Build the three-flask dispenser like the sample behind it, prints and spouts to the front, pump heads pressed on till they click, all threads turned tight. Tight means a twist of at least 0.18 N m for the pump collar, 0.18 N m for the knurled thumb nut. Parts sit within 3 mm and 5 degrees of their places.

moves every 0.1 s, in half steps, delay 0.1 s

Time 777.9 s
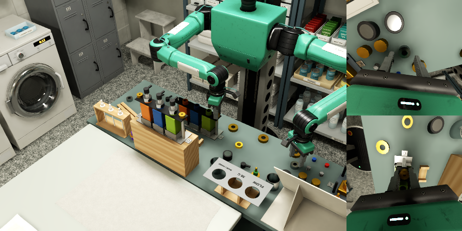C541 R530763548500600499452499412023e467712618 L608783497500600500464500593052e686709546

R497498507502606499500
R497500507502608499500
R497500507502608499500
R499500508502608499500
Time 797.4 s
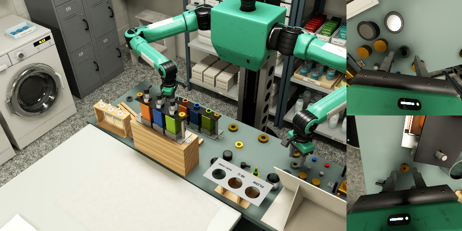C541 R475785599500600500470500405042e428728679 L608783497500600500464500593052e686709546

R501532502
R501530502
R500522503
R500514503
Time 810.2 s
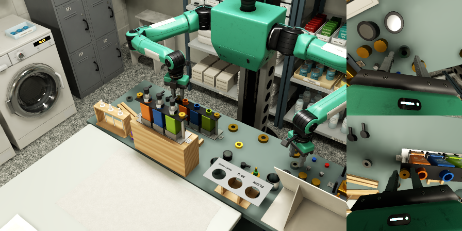C541 R485762583500600500598500479031e433719660 L608783497500600500464500593052e686709546

R500498503500400500500
R500498503500438500500
R500498503500476500500
hold
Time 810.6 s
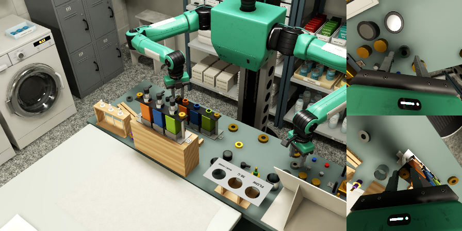C541 R485762584500600500596500527031e433719660 L608783497500600500464500593052e686709546

R500498503498500501487
hold
hold
hold
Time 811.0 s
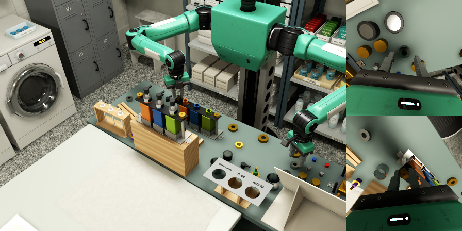C541 R485762584500600500596500527023e433718660 L608783497500600500464500593052e686709546

R500500503500508500500
R500500503500544500494
R500500503502584499500
R500500503502604499500
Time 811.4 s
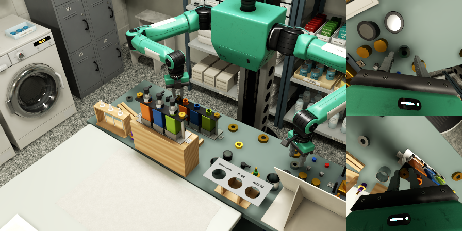C541 R485762584500600500600500506023e433719660 L608783497499600500464500593052e686709546

R500500503500606500500
R500500503499606498500
R500500503500606497500
R500500503500608497500
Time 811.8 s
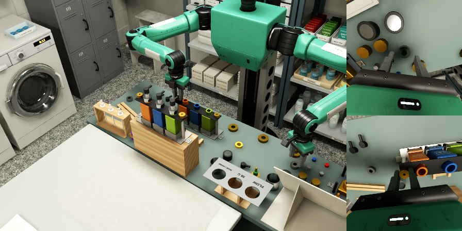C541 R485762584500600500568500427023e433720660 L608783497500600500464500593052e686709546

R500500503499608498500
R500500503500608500500
R498500504499606498500e500496500
R498500504499606498500
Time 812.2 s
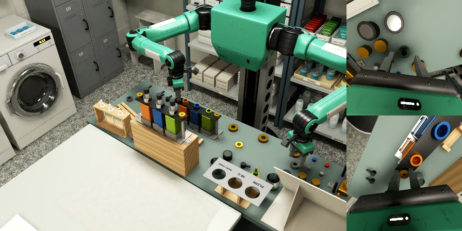C541 R486762583500600500506500400023e433720659 L608783497500600500464500593052e686709546

R498500504502606499500
R498500504502608499500
R498500504500606500500
R498500504500606500500
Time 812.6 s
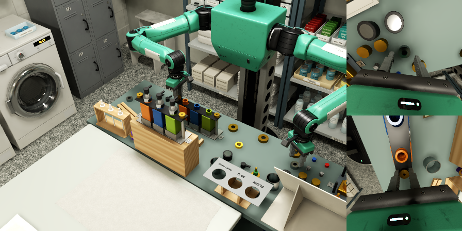C541 R485762583500600500434500425023e433720660 L608783497500600500464500593052e686709546

R498500504502606499500
R498500504502608499500
R498500504500606500500
R498500504500608500500
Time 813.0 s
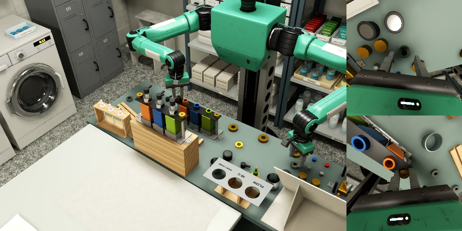C541 R485762583500600500400500493023e433721660 L608783497500600500464500593052e686709546

R498498504500608497500
R498500504500608497500
R498500504500608500500
R498500504500606500500
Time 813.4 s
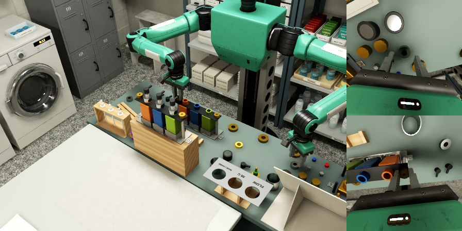C541 R485762583500600500425500566023e434722660 L608783497500600500464500593052e686709546

R500500503502606499500
R500498503502606499500
R500498503499606498500
R500498503500606500500
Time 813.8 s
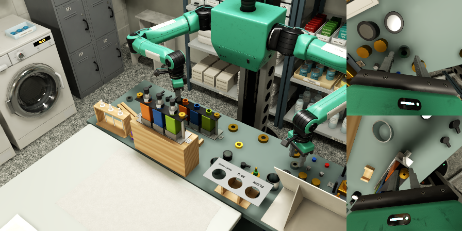C541 R485762583500600500503500600023e434723659 L608783497500600500464500593052e686709546

R498498504502600499500
R500498503499562498500
R500498503500524500500
hold
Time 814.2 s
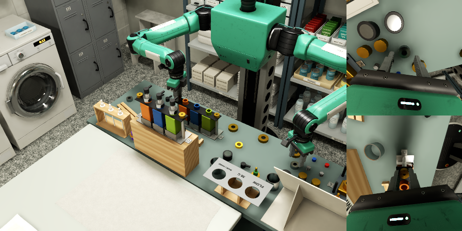C541 R485762584500600500548500588023e434724659 L608783497500600500464500593052e686709546

hold
R500498503500500500510
R500498503500500500508
hold
hold
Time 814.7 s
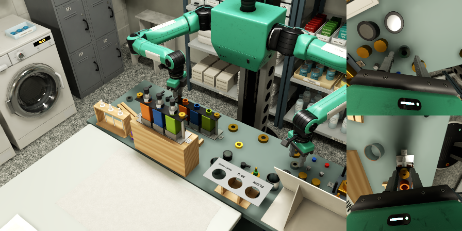C541 R485762583500600500549500587031e434724659 L608783497500600500464500593052e686709546

R501500504500494500500
R501500504500456500500
R500498503500416500500
R500498503498396501500e498488501
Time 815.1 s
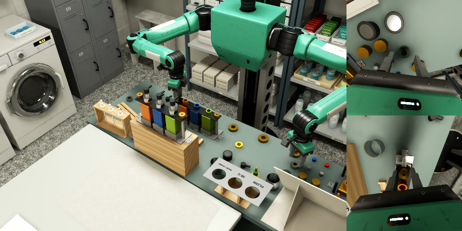C541 R485762584500600501529499596031e434724659 L608783497500600500464500593052e686709546

R500498503498396501500
R500498503500394500500
R500500503500394500500
R500500503498394501500
